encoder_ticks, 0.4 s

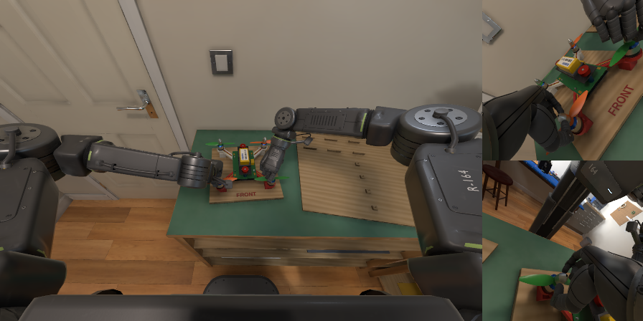R joints 94 30 -114 84 134 -78 -110, 455 -110 91, 0 0 -100, -87 49 0, 12, tips 14 22 90, 15 56 92, 5 36 62, -8 34 56, -18 33 50. L joints 90 40 -110 129 39 -73 92, 443 80 90, 0 0 -100, -99 17 0, 5, tips 15 -26 90, 15 -51 92, 6 -37 62, -8 -34 55, -18 -33 49. Torso joints 762. Base. Head 0 50. Camera 132 0 567, 64 0 -77, 0 -100 0
3123,2392,751,3001,3569,1155,796,12,14,22,90,15,56,92,5,36,62,-8,34,56,-18,33,50,3071,2506,798,3520,2486,1220,3099,5,15,-26,90,15,-51,92,6,-37,62,-8,-34,55,-18,-33,49,762,0,0,2048,2049,2616

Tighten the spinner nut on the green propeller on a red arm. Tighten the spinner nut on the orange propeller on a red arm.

3124,2393,751,3003,3569,1155,797,12,14,22,90,15,56,92,5,37,62,-8,34,56,-17,33,49,3085,2532,786,3519,2493,1303,3003,0,16,-37,85,17,-38,85,6,-37,57,-8,-34,51,-17,-33,46,761,0,0,2048,2049,2616
